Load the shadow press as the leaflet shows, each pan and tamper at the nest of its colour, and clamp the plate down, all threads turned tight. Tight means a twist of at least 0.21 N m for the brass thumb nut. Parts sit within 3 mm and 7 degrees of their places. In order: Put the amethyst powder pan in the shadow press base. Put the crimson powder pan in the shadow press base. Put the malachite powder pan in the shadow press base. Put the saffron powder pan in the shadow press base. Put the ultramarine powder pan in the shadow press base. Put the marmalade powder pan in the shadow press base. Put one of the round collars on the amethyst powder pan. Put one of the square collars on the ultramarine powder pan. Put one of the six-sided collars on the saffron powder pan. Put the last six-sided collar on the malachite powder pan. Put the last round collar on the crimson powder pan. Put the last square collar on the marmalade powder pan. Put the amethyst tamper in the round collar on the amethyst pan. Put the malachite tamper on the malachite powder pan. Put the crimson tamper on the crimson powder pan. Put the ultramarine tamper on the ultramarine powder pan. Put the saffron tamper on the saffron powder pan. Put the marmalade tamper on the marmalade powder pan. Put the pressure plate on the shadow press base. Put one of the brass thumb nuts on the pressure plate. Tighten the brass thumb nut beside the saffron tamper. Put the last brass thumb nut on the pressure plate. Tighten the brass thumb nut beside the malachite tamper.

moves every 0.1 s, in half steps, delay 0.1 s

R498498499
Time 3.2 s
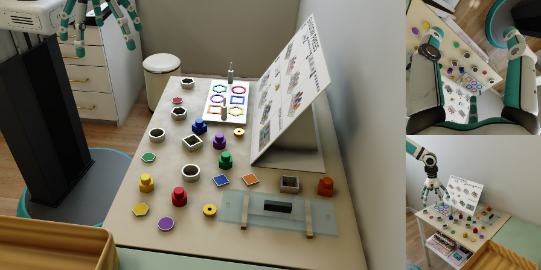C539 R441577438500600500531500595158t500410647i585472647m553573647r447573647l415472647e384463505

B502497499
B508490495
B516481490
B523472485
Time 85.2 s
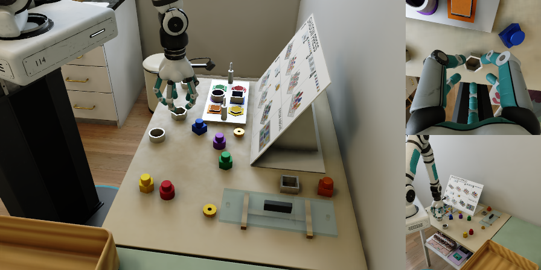C539 R479644470500600500420500441057t500463646i535488647m522530647r478530646l466489647e448484462

R496532498501498498500
R496526498
R496520498
R498510499
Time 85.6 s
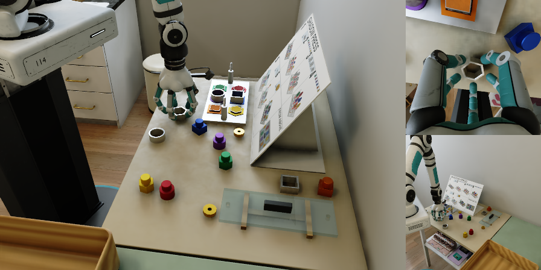C539 R478652469500600500420500440057t500463646i535488647m522530647r478530646l466489647e454490463

hold
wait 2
Rt500503500i496502499m498497500r501498500l503501500
Rt500506500i493503499m496494500r504495500l507502500
Rt500509501i490504500m494492500r506493501l510503500
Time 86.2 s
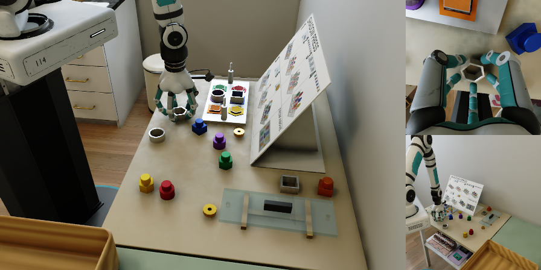C539 R478652469500600500420500440057t500464646i535488647m522530647r478530646l466489647e454491463

Rt500510500i490503500m494492500r507491500l507502500
Rt500505500i496501500m497496500r503496500l505501500
Ri497501498m497496498r502497498l504501498
Rt500506496i491503495m494491495r505493495l510503495
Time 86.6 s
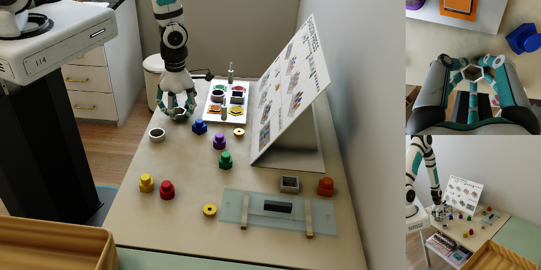C539 R478652470500600500420500440044t500471648i528491647m518524648r482524647l472491647e454490463

Rt500511494i485505492m490487492r509488493l516505492
R498494499t500512494i484505492m490486492r510487493l517505492
R498484499i485505493l516505493
R503474499
R509462500
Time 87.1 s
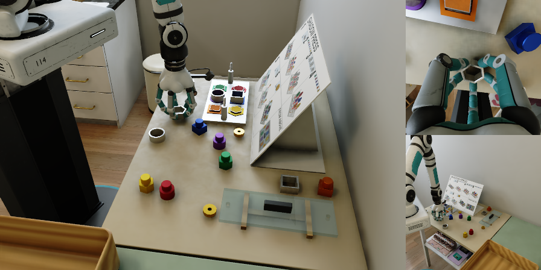C539 R478651469500600500420500440042t500472646i527491646m517524647r483523646l473491646e453489463

R522454501500498500500
R538450502500496500500
R555450503500496500500
R573448503500494500500
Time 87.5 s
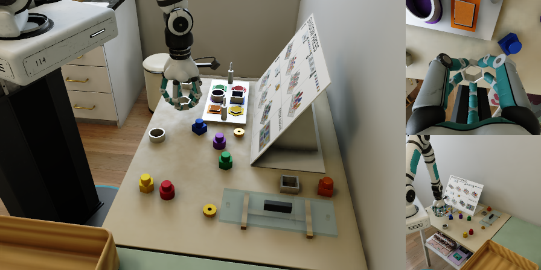C539 R485640470500600500421501438042t500472646i527491646m518524647r483523646l473491646e447483461

R587450504499492502500
R593452505500492500500
R593462505500492500500
R591476504500492500500
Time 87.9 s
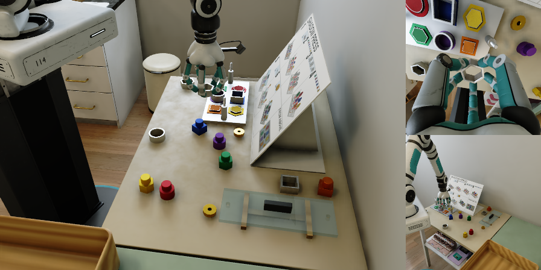C539 R505630471500600500425500434042t500472646i527491646m518524647r483523646l473491646e449484459

R580502502500492500500
R562532504501494498500
R539554503499496497500
R518562501499496497500
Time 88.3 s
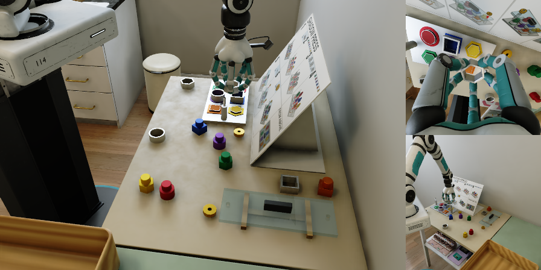C539 R522633472499600500429500430042t500472646i527491646m518524647r483523646l473491646e458494460

R503556499
R498540499
R496522498
R496508500
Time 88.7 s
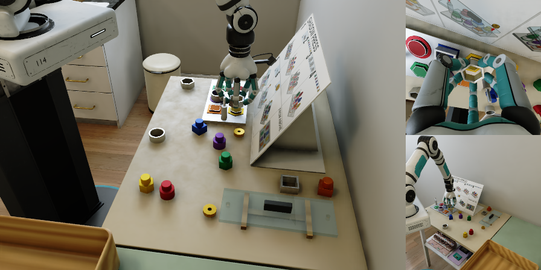C539 R524644472500600500430500429042t500472646i527491646m518524647r483523646l473491646e462500461

hold
hold
R498496499
Rt500510496m489486492r510489494
hold
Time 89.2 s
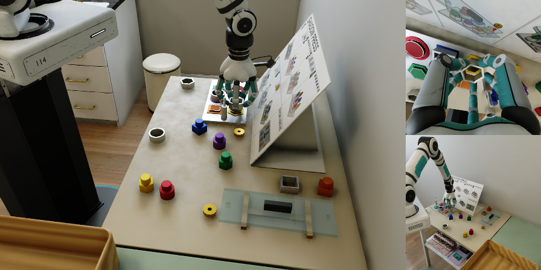C539 R523645472500600500430500429042t500472646i527491646m518524647r483523646l473491646e463501461

hold
R498506499500498500500
R497512496500494500500
R497510496
R498506499
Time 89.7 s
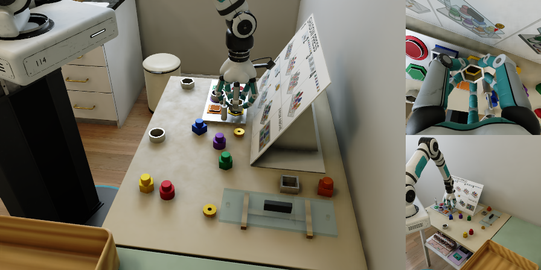C539 R523647472500600500431500427042t500472646i527491646m517524647r483523646l473491646e464502461

R498504499
R498504499
R498506499i486506494r511489494
R497506501
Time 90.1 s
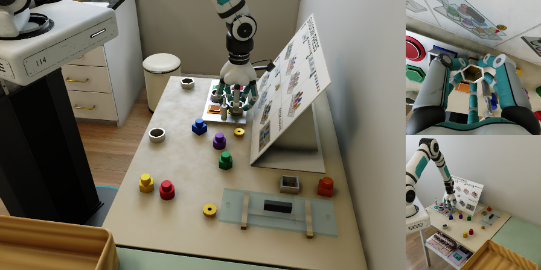C539 R523649471500600500432500427042t500472646i527491646m517524647r483524646l473491646e465503461

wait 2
R498500499t500505498i493503497m494493496r505494497l508502497
R498498499t500499500i499500500m500499500r500499500l501500500
Ri501500500m500501500r500501500l499500500
R496496498t500499500r500501500
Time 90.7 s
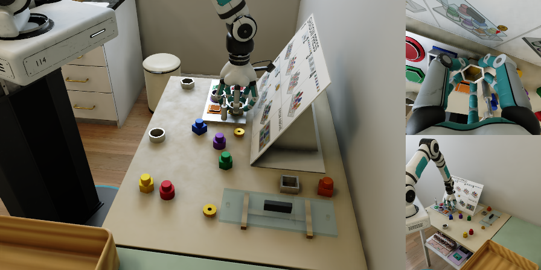C539 R524649472500600500432500427045t500470646i528491646m518525647r482525647l472491647e465503461

Rt500499500i501500500m500501500r500501500l499500500
R497492501t500499500
R497476501t500495500i505498500m503504500r497504500l495498500
R495460502500496500500t500494500i506498500m504505499r496506500l494498500
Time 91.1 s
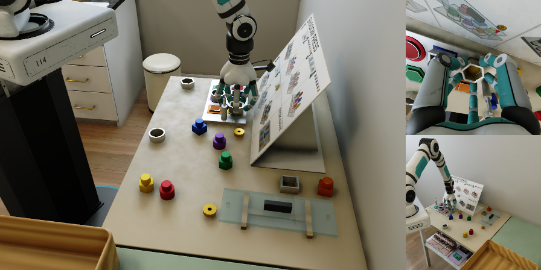C539 R524647472500600500432500427048t500469646i530491647m519526647r481526647l470491647e463502461

R483450516500486500500m503504499r497504500
R469450533500476500500t500497500
R457460545500470500500
R452474551500464500500
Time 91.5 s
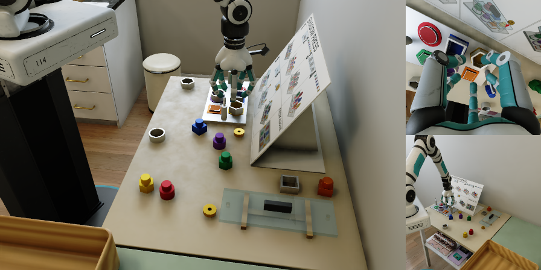C539 R518637478500600500445500417058t500463646i535489647m522530646r478530647l465489647e457493464

R452484551500462500500
R453488550502464501500
R454492548502464501500
R455494546500462500500
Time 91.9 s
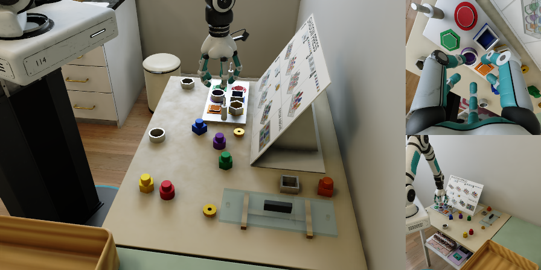C539 R509634488500600500467500406058t500463646i535489647m522530646r478530647l465489647e452490468

R455496546500462500500
R455496546502464501500
R455496546502464501500
R454498548500464500500
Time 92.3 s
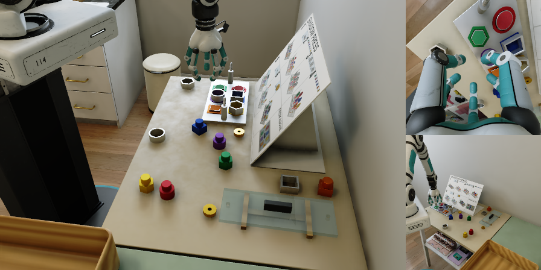C539 R498634500500600500499500400058t500463646i535489647m522530646r478530647l465489647e446486475

R453502550500464500500
R452506551500464500500
R452516551500466500500
R454526548502468501500
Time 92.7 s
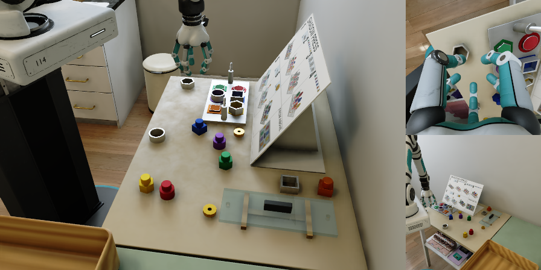C539 R488636512501600500527499404058t500463646i535489647m522530646r478530647l465489647e442487482

R470532531502476501500
R483530514500488500500
R494516503500496500500
R498504499502498501500
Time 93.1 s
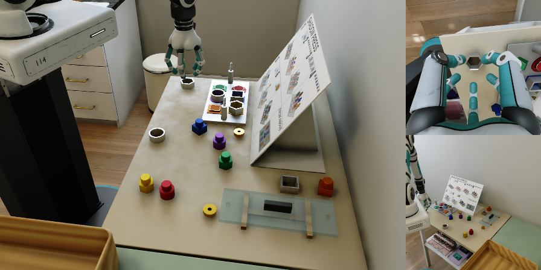C539 R483642517500600500538499408058t500463646i535489647m522530646r478530647l465489647e443490487

hold
hold
R499514497500492500500
R501530498500484500500
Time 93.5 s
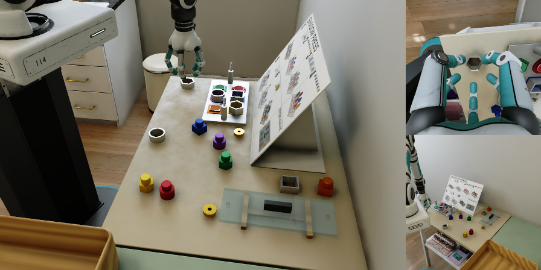C539 R483643516500600500541500409058t500463646i535489647m522530646r478530647l465489647e444491487

R503534499500484500500
R503530499500490500500
R499526497500494500500
R496520498
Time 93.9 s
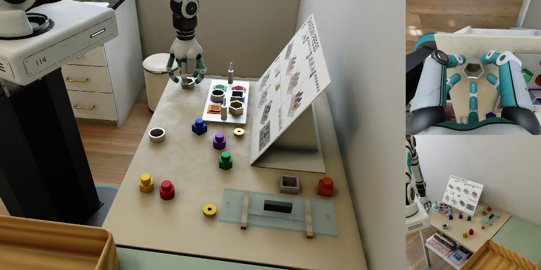C539 R484650516499600500548500413058t500463646i535489647m522530646r478530647l465489647e447495489

R498510499
hold
R498498499
hold
Rt500501500i498500500m499499500r501498500l502500500
Rt500505500i495501500m497496500r503495500l506501500
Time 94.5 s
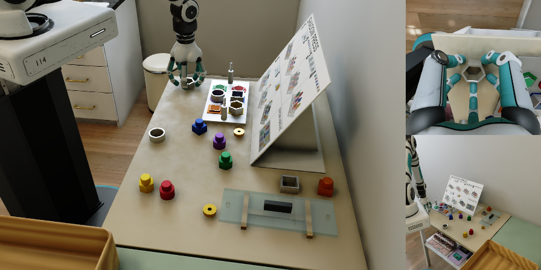C539 R484652516500600500549500413058t500463646i535489647m522530646r478530647l465489647e448498490

Rt500508500i492503500m495494500r505493500l509503500
Rt500511500i490503500m494492500r506491500l511504500
Rt500505500i495502500m494492500r503496500l506502500
Rt500500499i500500499m499499500r500500499l501500499
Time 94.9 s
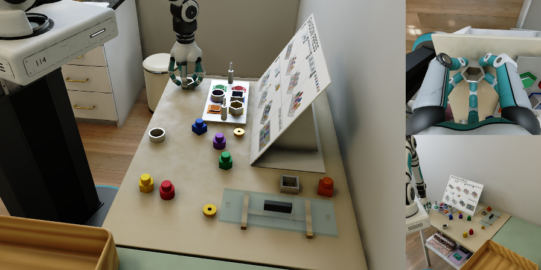C539 R484652516500600500549500413044t500471647i529491647m518525647r482524647l472491648e448498490

Rt500504498i493502497m497496498r505494497l507502497
Rt500509496i487504494m494491494r508489494l513504493
Rt500512496i483506493m491487493r510486493l517506492
R498488499
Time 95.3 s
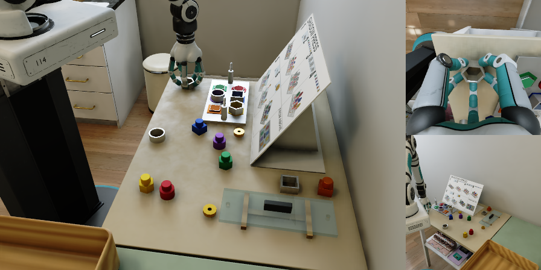C539 R484652516500600500549500413042t500472646i529491647m517524646r483523646l473491646e448498490

R501478498i483506493
R510470494501494498500
R521466491500486500500
R535468485500476500500
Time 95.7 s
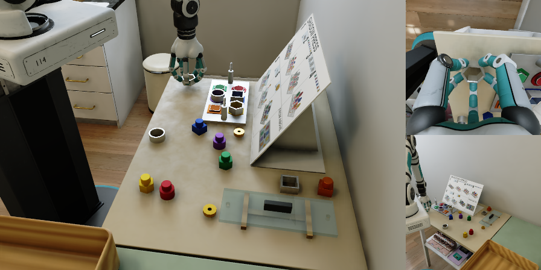C539 R486647515500600500553500416041t500472646i528491647m517524646r483523646l474492646e447494487

R551472482500468500500
R555478478498464499500
R554482479498464499500
R553484478500464500500t500510495m493487493l515505493
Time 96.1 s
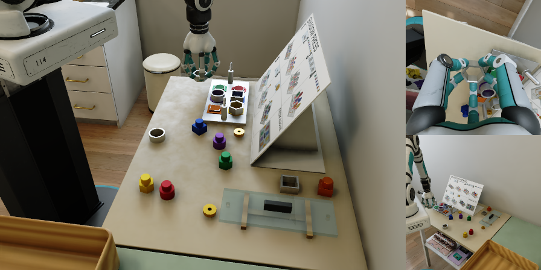C539 R498642511500600500574500432041t500472646i528491647m517524646r483523646l474492646e449494482

R555488478500464500500
R555498478500468500500
R550508479500472500500
R529518488498484499500
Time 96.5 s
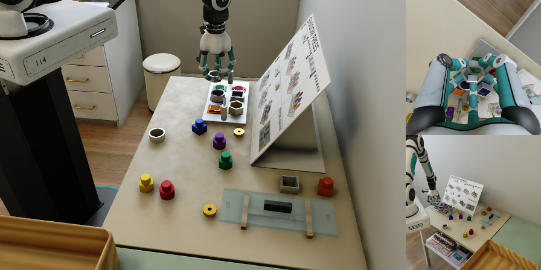C539 R509641507500600500587500451041t500472646i528491647m517524646r483523646l474492646e453496480

R506522497499494497500
R497514501
hold
hold
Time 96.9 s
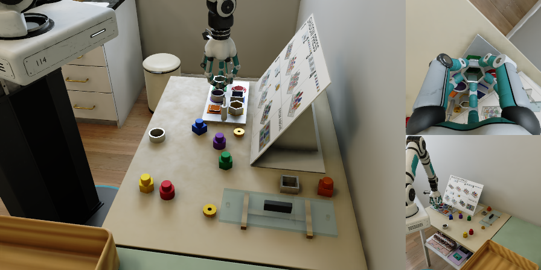C539 R512645506500600500590499456041t500472646i528491647m517524646r483523646l474492646e457500480

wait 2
R496504498
R496512500
R497512501
R498506499
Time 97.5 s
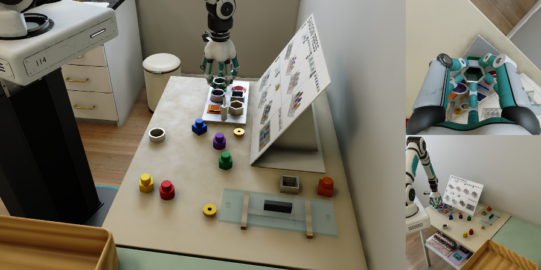C539 R512647506500600500590499455041t500472646i528491647m517524646r483523646l474492646e457502480

R498504499
R498506499
R497506501t500510496m494486494
R498504499
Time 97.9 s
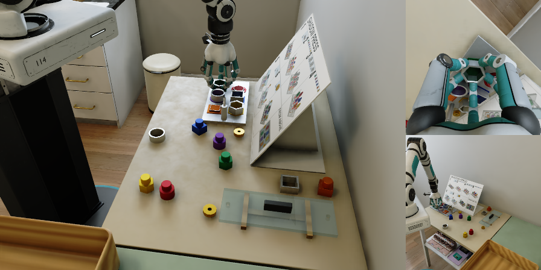C539 R512649506501600500590499455041t500472646i528491647m517524646r483523646l473492646e458503480

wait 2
R498500499t500507497i488505494m495489495r507490495l511503495
R498498499t500502499i496502499m498496499r503497499l504501499
R498496499t500499500i501500500m500501500r500501500l499500500
hold
R496496498t500499500m501501500r499501500
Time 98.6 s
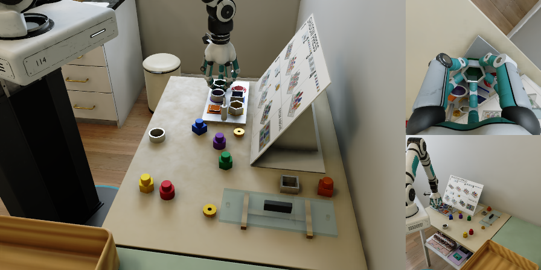C539 R512648506501600500590499455044t500471646i530490647m518525647r483524647l472491647e458503480

R496490498i500500499l499500500
R498476499500498500500t500497500i502499500m502502500r498502500l497499500
R494464494t500495500i505498500m503504500r497504500l493498500
R478462472501492503500t500495500l495498500
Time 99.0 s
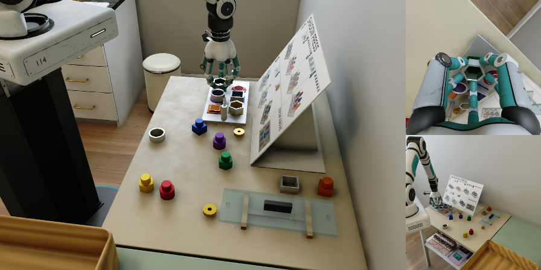C539 R512644506501600500590499456049t500468646i532490647m520527647r481526647l469490647e456499479

R460470449501484503500i503499500m502502500
R445480429501476503500
R435486417501470503500
R436492413501466503500
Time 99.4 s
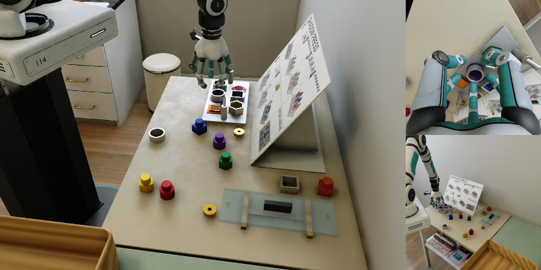C539 R502640494499600500595501470056t500465646i535489647m521529647r479529647l466489647e452492474

R435494415503464504500
R435494417502464505500
R437496418503464504500
R437496418503464504500
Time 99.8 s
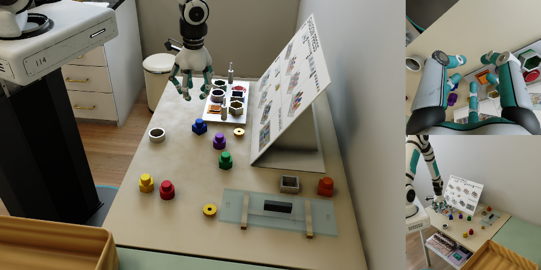C539 R487639473496600502600504500056t500465646i535489647m521529647r479529647l466489647e447483461

R438496417501462503500
R436496416503462504500
R435498415503466504500
R441504420501472503500
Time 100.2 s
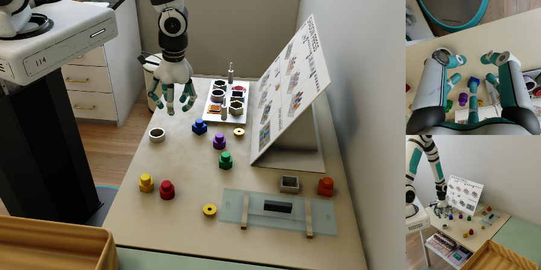C539 R474638456493600503597506525056t500465646i535489647m521529647r479529647l466489647e445480453

R446508432501478503500
R464514453501484503500
R480516473500490500500
R491510488
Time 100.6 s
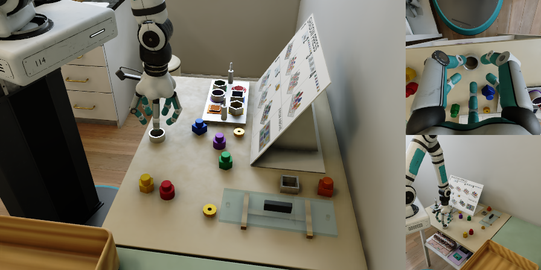C539 R465641443491600503591506540056t500465646i535489647m521529647r479529647l466489647e445480443

hold
hold
hold
R498514499
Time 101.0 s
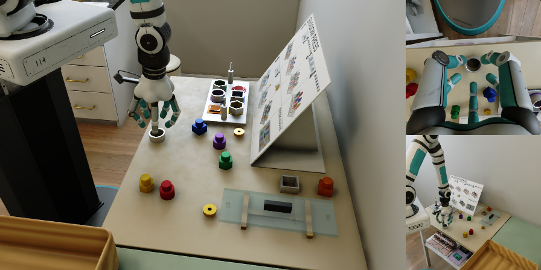C539 R464642442491600503591507541056t500465646i535489647m521529647r479529647l466489647e445480443

R498530499
R496532498
R496528500
R496524500
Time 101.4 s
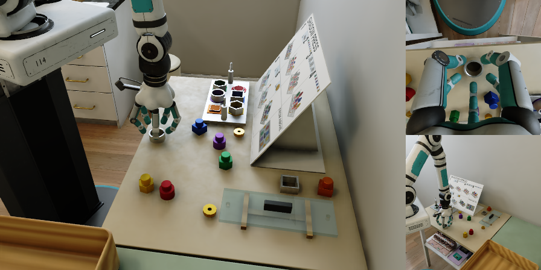C539 R464648442491600503591507540056t500465646i535489647m521529647r479529647l466489647e451486442

R498520499498502499500
R498514499
R497510501500500500500
R498504499
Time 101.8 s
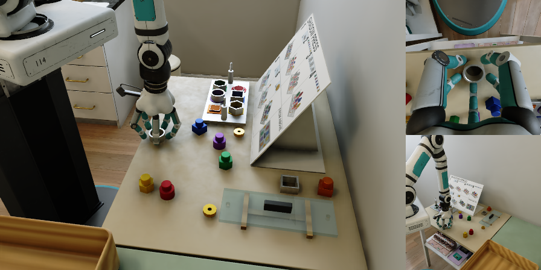C539 R464652442491600502592507540056t500465646i535489647m521529647r479529647l466489647e454489442

hold
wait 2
Rt500503500i496502500m498497500r503496500l504501500
Rt500506500i493503500m496494500r505494500l507502500
Rt500510500i490503500m494492500r506491500l510503500
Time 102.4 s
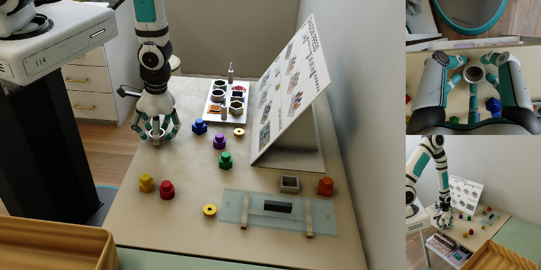C539 R464652442491600502591507540050t500467646i532490647m520527647r481527647l469490647e455489442

Rt500504500i494502500m496494500r504495500l506502500
Rt500502500i499500499m499498499r501499499
Rt500503498i493502496m496495497r504494496l507502496
Rt500508497i487504494m493490495r508489494l512504494
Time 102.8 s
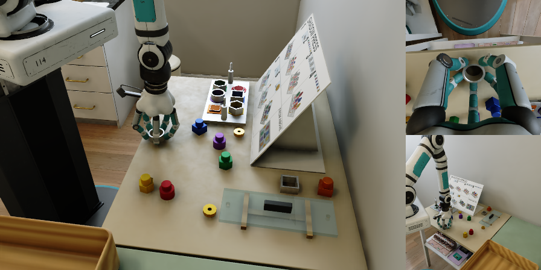C539 R464652442491600502591507540044t500470647i529490647m518525647r483524648l472491648e455489442

Rt500511495i483506492m490487493r510485492l516505492
R498494499i484506493r510486493
R498486499
R499476502
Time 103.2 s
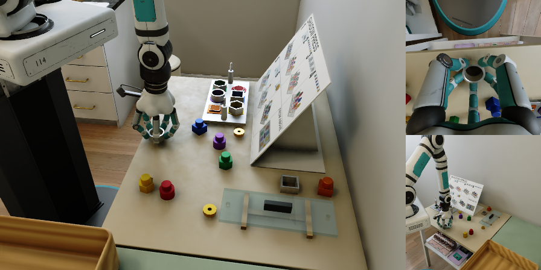C539 R464651442491600502591507540041t500472646i528491646m517524646r484523647l473491647e454488442

R503466504500498500500
R509460512500496500500
R523460524500496500500
R539464537500496500500
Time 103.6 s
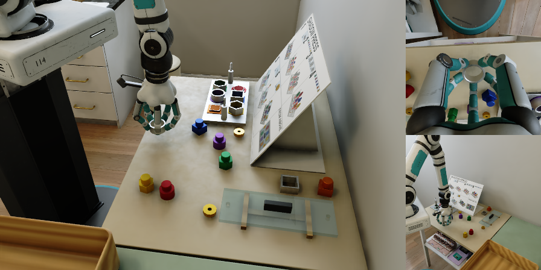C539 R467643445491600502591507542041t500472646i528491646m517524646r484523647l473491647e447482445

R551470548500494500500
R559480559500492500500
R567488566501490498500
R570494567503488499500
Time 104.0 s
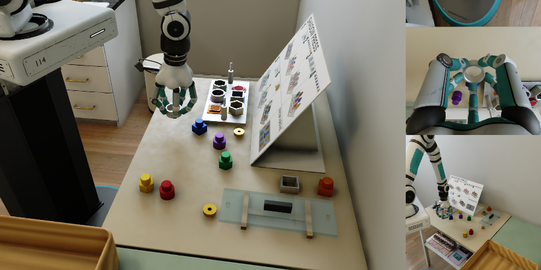C539 R481639458492600501588507547041t500472646i528491646m517524646r484523647l473491647e447482453

R570496567502488501500
R571498570500490500500
R571498570501490498500
R570498567501488498500
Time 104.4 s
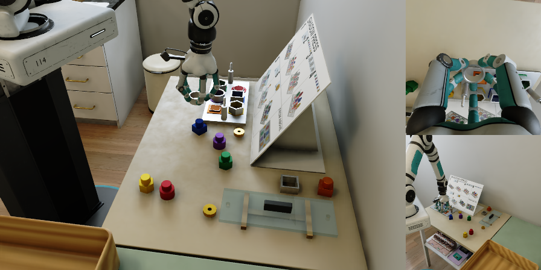C539 R497639474491600500583507555041t500472646i528491646m517524646r484523647l473491647e452488462

R570498567501488498500
R569498569501490498500
R569498569503490499500m492487494r510487493
R569502567503490499500
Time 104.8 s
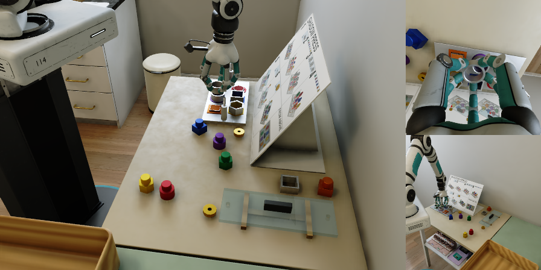C539 R513639490491600500578507562041t500472646i528491646m517524646r484523647l473491647e458497469

R568504564500492500500
R558510556500494500500
R544516544501494498500
R526520528
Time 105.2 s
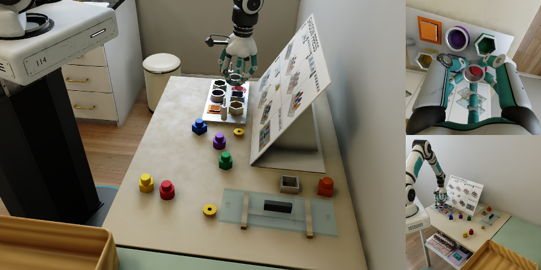C539 R527641502490600499575508566041t500472646i528491646m517524646r484523647l473491646e463508476

R509522512
R500518500
hold
hold
